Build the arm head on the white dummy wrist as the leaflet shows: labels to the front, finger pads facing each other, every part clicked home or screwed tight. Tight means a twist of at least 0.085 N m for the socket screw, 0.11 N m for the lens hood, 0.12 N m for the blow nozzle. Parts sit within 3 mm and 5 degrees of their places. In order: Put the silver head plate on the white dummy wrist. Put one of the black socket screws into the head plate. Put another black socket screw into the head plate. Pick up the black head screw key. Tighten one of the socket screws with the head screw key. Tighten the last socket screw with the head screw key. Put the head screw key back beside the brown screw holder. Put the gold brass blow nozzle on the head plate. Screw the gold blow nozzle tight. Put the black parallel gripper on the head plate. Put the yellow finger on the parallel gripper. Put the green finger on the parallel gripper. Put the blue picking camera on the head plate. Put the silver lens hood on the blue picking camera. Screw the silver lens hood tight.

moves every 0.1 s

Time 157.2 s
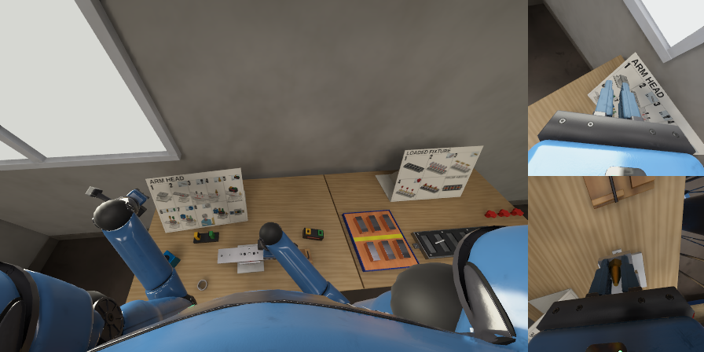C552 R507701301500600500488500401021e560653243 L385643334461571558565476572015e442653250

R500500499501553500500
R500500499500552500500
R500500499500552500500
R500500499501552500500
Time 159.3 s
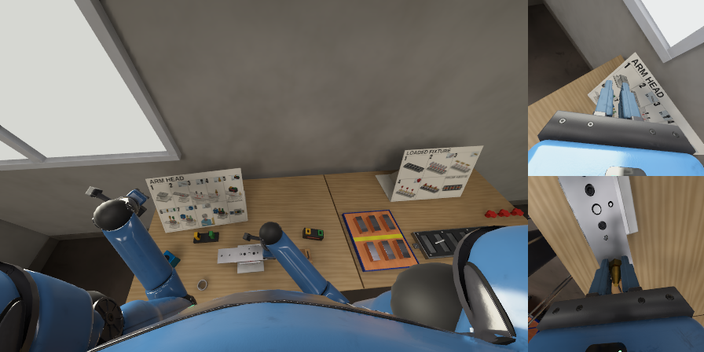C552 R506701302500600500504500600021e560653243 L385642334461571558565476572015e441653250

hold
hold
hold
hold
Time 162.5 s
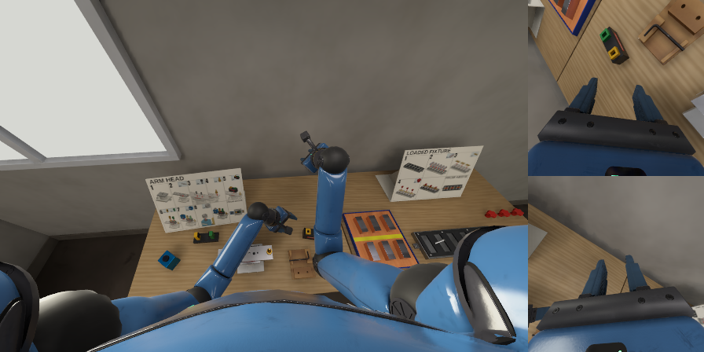C552 R546628375495570571567450554035e552647282 L533690328558580512441553439064e454652255

L550521497470478494500
R500500499500500500500 L549521497470477496500
L547520497471478498500
R500499500 L540516498476481499500
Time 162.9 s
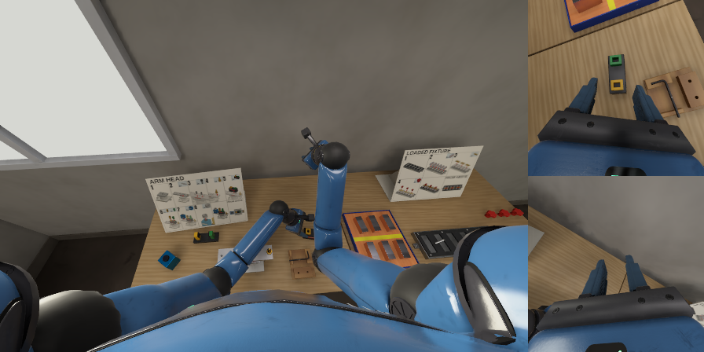C552 R546627376496571571568450554035e552647283 L554700326561579497470519407064e467648267

L530511499482486500500
L518507500489491500500
L508503501494495500500
L503501500
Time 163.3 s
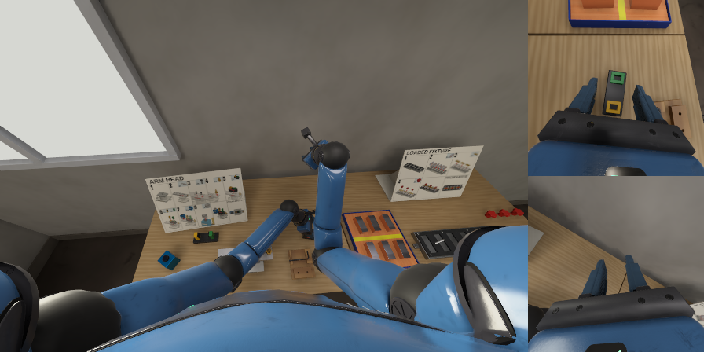C552 R546627376496571571568450554035e551647283 L563704326562578491485500401064e473644273

hold
hold
hold
hold
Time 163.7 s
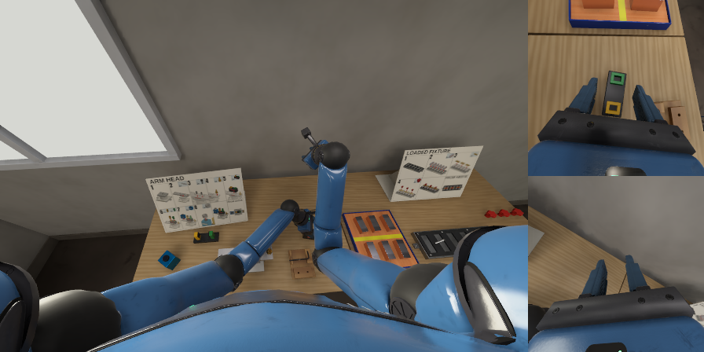C552 R546627377496571571568450554035e552647284 L563704326562578491485500401064e474644273

L502509499
L503519497
L502522497
L500519499
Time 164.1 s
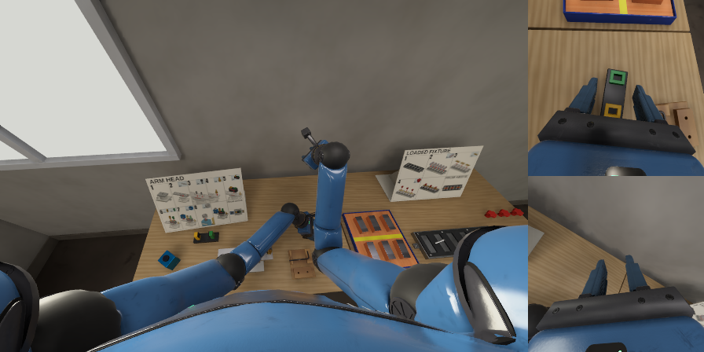C552 R546627376496571571568450554035e552647284 L564710325562578491485500401064e475643274

L500511500
hold
hold
L499500499500500500461
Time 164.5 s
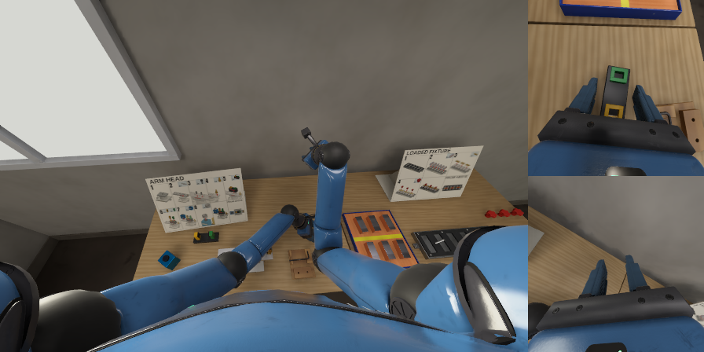C552 R546627376496571571568450554035e552647283 L564713325562578491485500401064e476642275

hold
L500500500
hold
hold
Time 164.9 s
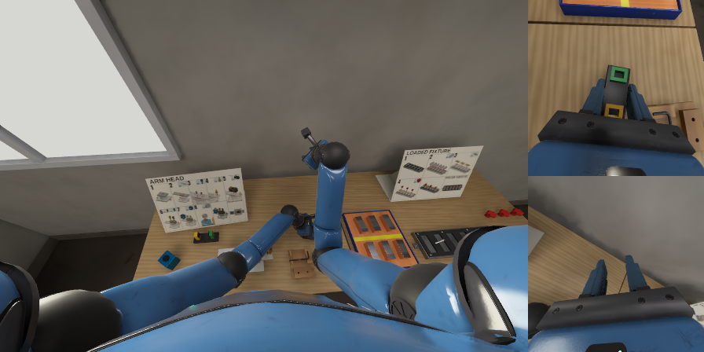C552 R546627377496571571568450554035e552647283 L564713325562578491485500401039e476642275

hold
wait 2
L500495500
L499489501
L495479506501499499500
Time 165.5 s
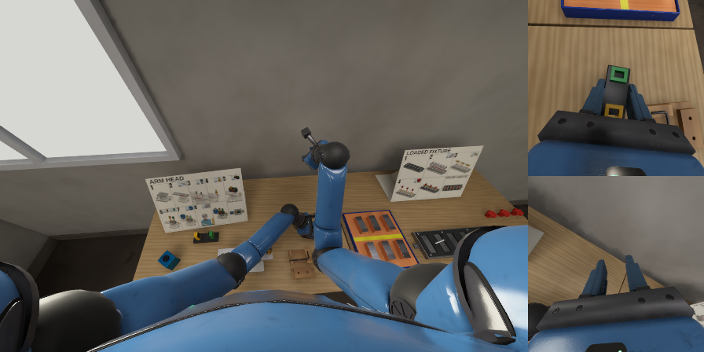C552 R546627376496571571568450554035e552647283 L564712325562578491485500401039e475642275

L488473511503498498500
L476471518505497498500
L467473524507496497500
L462475523508495497500
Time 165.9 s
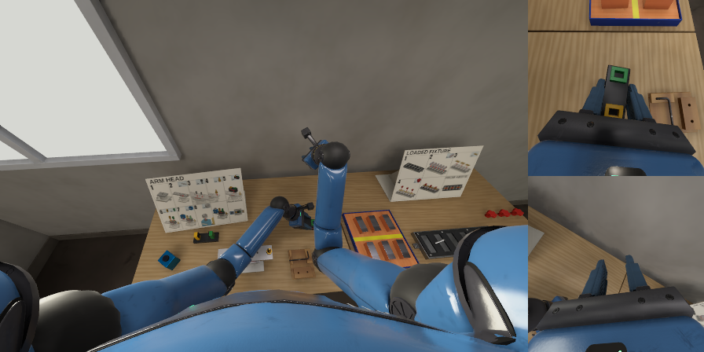C552 R546627377496571571568450554035e552647283 L552699334565576501491509401039e468646271

L459476520507495497500
L457477514507495498500
L455478508506495498500
L454480501505495498500
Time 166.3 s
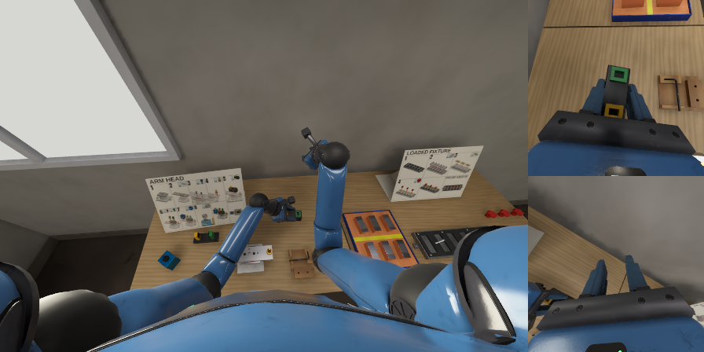C552 R546627376496571571568450554035e552647283 L533689339567573513499519402039e457650263

L454481495504495499500
L454485488503495500500
L455488482501496500500
L457491476499497500500
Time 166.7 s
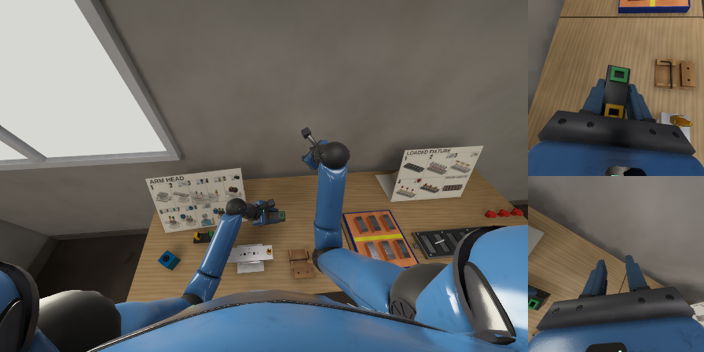C552 R546627376496571571568450554035e552647283 L513683334566573520506522403039e449653250

L460493471497497501500
L463496466496498501500
L466499462494499501500
L470501458492499501500
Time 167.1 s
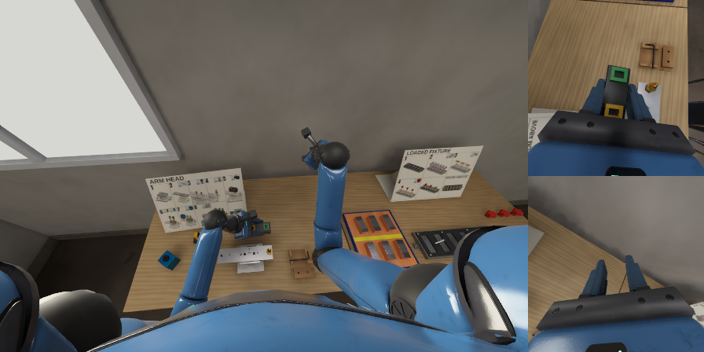C552 R546627376496571571568450554035e552647283 L497682319564575516508514401039e444653234

L473502455490500501500
L477504456490501501500
L482506461490501500500
L490510475494501500500
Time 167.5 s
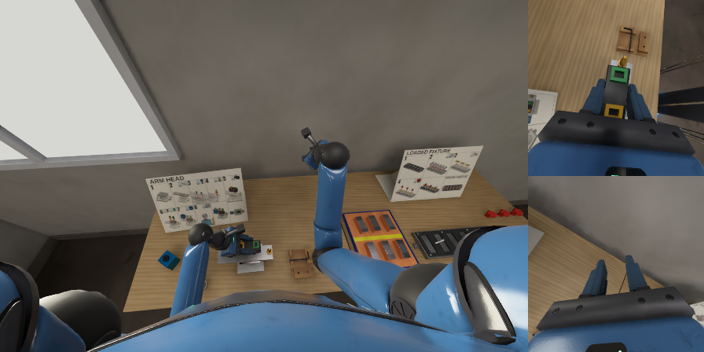C552 R546627377496571571568450554035e552647284 L488684301563577505508501400039e444651221

L497513490
R500500500 L500510498499500500500
L500506499
L499502500
